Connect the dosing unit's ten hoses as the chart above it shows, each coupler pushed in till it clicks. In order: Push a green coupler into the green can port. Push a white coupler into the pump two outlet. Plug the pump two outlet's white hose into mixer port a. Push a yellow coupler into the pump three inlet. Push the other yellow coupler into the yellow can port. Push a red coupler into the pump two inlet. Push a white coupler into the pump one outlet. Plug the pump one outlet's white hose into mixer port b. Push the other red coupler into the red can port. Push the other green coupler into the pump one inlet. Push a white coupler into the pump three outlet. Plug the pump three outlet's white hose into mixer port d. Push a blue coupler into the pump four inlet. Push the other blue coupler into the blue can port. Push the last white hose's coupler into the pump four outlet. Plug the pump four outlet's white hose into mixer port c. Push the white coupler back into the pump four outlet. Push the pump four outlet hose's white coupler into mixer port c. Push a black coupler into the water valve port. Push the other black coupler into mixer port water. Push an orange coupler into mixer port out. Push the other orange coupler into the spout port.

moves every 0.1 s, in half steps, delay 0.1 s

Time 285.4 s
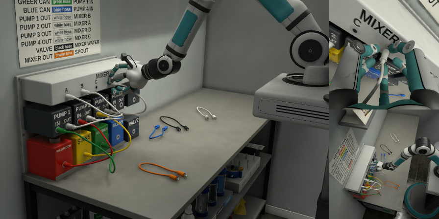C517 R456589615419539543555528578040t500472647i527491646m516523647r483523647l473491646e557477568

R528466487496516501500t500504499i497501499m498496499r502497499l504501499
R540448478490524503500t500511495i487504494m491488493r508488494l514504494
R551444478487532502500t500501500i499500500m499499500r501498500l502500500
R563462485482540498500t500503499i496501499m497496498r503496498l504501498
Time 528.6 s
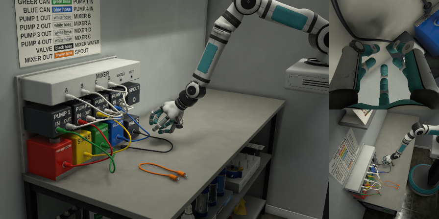C517 R498646655437573525444434550040t500472646i527491647m517522646r484523647l473492647e582508637

R486496497464552523500
R486498497464552523500
R484498496464550523500
R484498496465550526500
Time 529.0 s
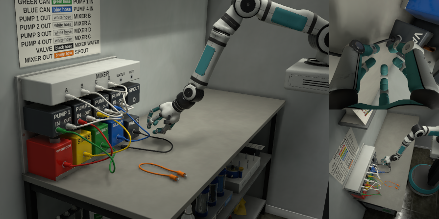C517 R494646654436570531481446582040t500472646i527491647m517522646r484523647l473492647e581511635

R484498496464550527500
R482498496464548527500
R478496496466548530500
R476498496467546533500
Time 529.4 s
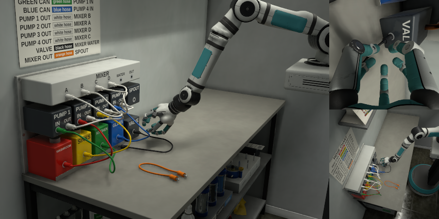C517 R490646653435566537524472593040t500472646i527491647m517522646r484523647l473492647e580515632

R476500496471542532500
R478498496474538529500
R484496496479528522500
R490496498486518516500
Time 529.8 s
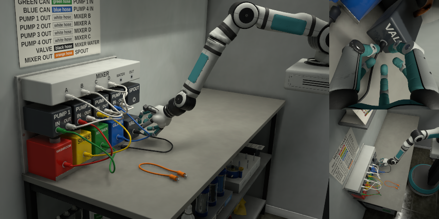C517 R484646653434560544557502582040t500472646i527491647m517522646r484523647l473492647e579521628

R496498501493510508500
R500498500
hold
hold
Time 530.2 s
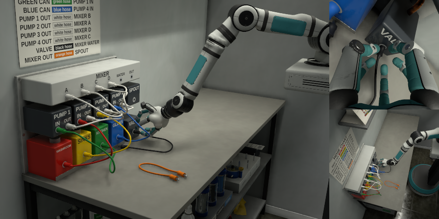C517 R482646652434559546564512576040t500472646i527491647m517522646r484523647l473492647e578523627

R498504506499494502500
R491512512499490504500
R489520513497488503500
R490522511497490501500
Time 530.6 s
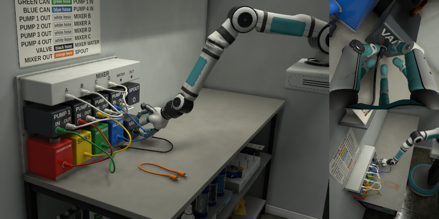C517 R480648654431558543560513579040t500472646i527491647m517522646r484523647l473492647e578524629

R493522508497494501500
R498522506
R499512502
hold
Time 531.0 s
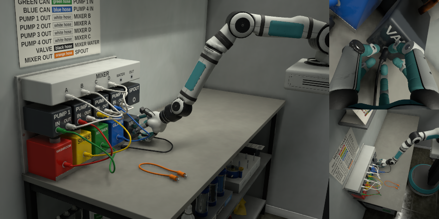C517 R479653655429558539557515581040t500472646i526491647m517522646r484523647l473492647e577529632

hold
Rt500501500i498500500m499499500r501499500l503501499
Rt500505500i495501500m497497500r503496500l506502499
hold
Rt500505500i495502500m497496500r503496500l505501500
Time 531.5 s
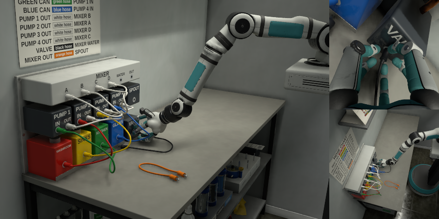C517 R478653655429558539556515581035t500475646i523492647m515521647r485521647l477493646e577530632

Rt500505500i495502500m497496500r503496500l504501500
Rt500505500i495502500m497496500r503496500l504501500
Rt500505500i495502500m497496500r503496500l505501500
Rt500505500i495502500m497496500r503495500l504501500
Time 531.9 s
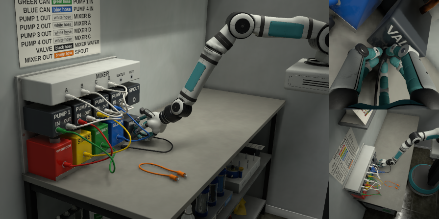C517 R478653655429558539556515581024t500481647i518494647m512516647r488516647l481494646e577530632

R504498501t500505500i499500500m497496500r503495500l505502500
Rt500505500i500500499m497496500r503495500l501500500
Rt500500499m497496500r501499499
Rt500499499m497495500l500500499
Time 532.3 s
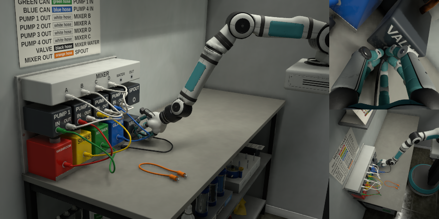C517 R478653655429558539556515581015t500485647i518494647m509512647r491513648l484494647e577530632

Rt500509495i489504494m494492494r507490493l511504494
Rt500516492i481506489m489486488r513482488l520507488
Rt500517491i480507488m488484486r513481487l522508487
Rt500515492i481506489m489485488r512483488l519506488
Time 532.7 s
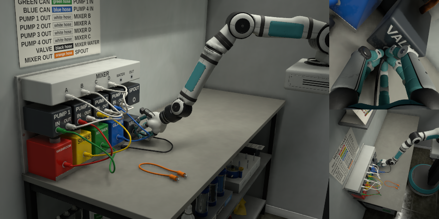C517 R478653655429558539556515581012t500486646i516495646m508511646r492512647l485495646e577530632

Rt500516491i478506487m488483486r513481486l521507487
Rt500518489i476507485m486481484r514478483l523507484
Rt500520488i474507483m485479482r516477481l526508482
hold
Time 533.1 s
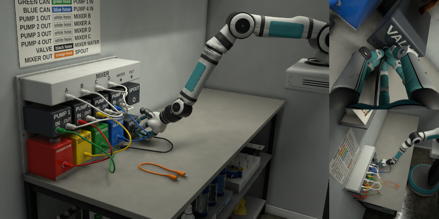C517 R478653655428558539556515581011t500486646i516495646m508510646r492512647l486495646e577530632

R504500501t500522485i471508479m483477478r518474477l529509479
R512500496t500524483i468509476m481475475r519471474l531509476
R521500490t500525483i467509475m481474474r519471473l532509475
R530500488i468511475r520471473l531510475
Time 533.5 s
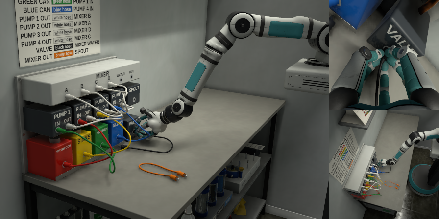C517 R479653655428557539556515581010t500486647i515495646m508509646r493511646l487496645e577530632

R538502484
R548500486497506497500
R549494488492516497500t500523485i473509479m482477478r518473476l528509479
R557494489491520497500t500519488i477508483m485480482r515477481l524507483
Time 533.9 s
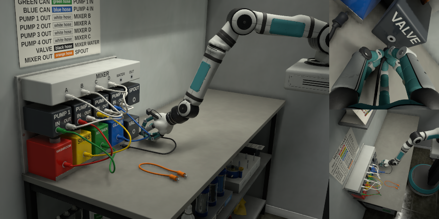C517 R487653651430559541559516579010t500487647i513496645m508509646r493512647l487496645e578526629

R565494490491522495500t500522486i474509481m483478479r517474478l527508480
R568494495491526495500t500520488i477508484m485480482r516477481l524507483
R569496498491528495500t500522485i474509480m483478479r517474477l527508480
R569500504491528495500t500524483i471510477m481475476r519472474l530509477
